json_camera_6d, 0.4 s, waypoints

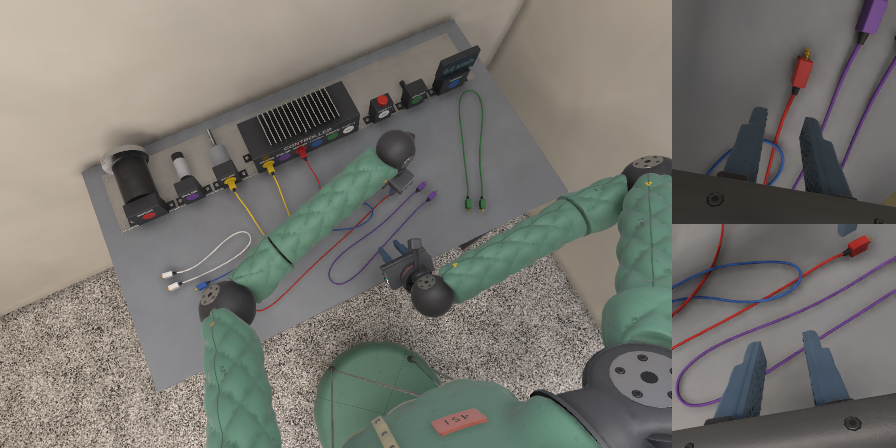R 134 62 1058, -31 -42 85, 90 -42 12, 31. L 139 -101 1143, 3 31 95, 71 67 -24, 28. Base. Camera 1141, 1 -27 -96
{"right": {"position": [0.134, 0.062, 1.058], "rotation": [-0.304, -0.806, -0.509, 0.900, -0.418, 0.125], "gripper": 0.031}, "left": {"position": [0.139, -0.101, 1.143], "rotation": [0.707, -0.678, 0.200, 0.706, 0.666, -0.239], "gripper": 0.028}, "base": [0.000, 0.000, 0.000]}

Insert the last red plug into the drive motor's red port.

{"right": {"position": [0.134, 0.060, 1.058], "rotation": [-0.304, -0.806, -0.508, 0.900, -0.418, 0.123], "gripper": 0.031}, "left": {"position": [0.178, -0.117, 1.154], "rotation": [0.766, -0.616, 0.183, 0.642, 0.739, -0.204], "gripper": 0.028}, "base": [0.000, 0.000, 0.000]}
